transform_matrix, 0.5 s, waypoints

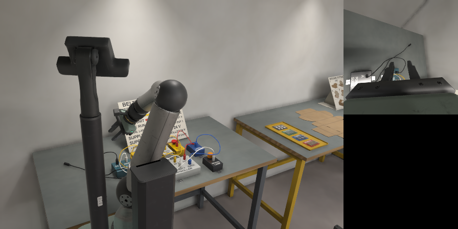R 406 -55 267, 47 47 -74, 84 2 55, 36. Base. Camera -748 308 882, 80 -46 -39, -49 -87 3
matrix: -0.277 0.836 0.474 0.406 0.881 0.025 0.473 -0.055 0.383 0.548 -0.743 0.267; gripper: 0.036
base: 0.000 0.000 0.000

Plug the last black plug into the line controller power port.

matrix: -0.736 0.450 0.505 0.472 0.675 0.541 0.502 -0.003 -0.047 0.710 -0.702 0.265
